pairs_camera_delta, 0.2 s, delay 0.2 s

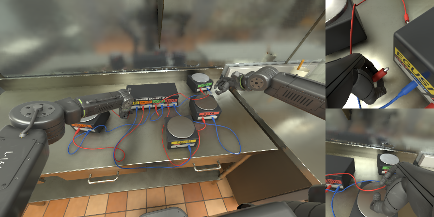R 262 -89 590, -53 51 67, 17 -71 68, 9, tips 14 24 91, 15 55 92, 5 37 63, -8 34 55, -18 33 49. L -200 35 732, 40 38 83, 91 -28 -31, 0, tips 14 -35 90, 16 -43 91, 6 -38 53, -9 -37 47, -19 -35 43. Base. Head -10 45. Camera 566, 0 -71 -71

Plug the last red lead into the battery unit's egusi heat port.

R: position x=+0 y=+0 z=+0 rotation rx=+0.0 ry=+0.1 rz=-0.1 thumb thumb_x=+0 thumb_y=+0 thumb_z=-1 index index_x=+0 index_y=+0 index_z=+0 middle middle_x=+0 middle_y=+0 middle_z=+0 ring ring_x=+0 ring_y=+0 ring_z=+0 little little_x=+0 little_y=+0 little_z=-1 | L: position x=-8 y=+8 z=-8 rotation rx=+4.8 ry=+9.4 rz=+16.7 thumb thumb_x=+2 thumb_y=-10 thumb_z=-6 index index_x=+2 index_y=+9 index_z=-5 middle middle_x=+0 middle_y=+0 middle_z=+1 ring ring_x=+0 ring_y=+0 ring_z=+0 little little_x=+0 little_y=+0 little_z=+0 | base forward=+0 left=+0 turn_left=+0.0
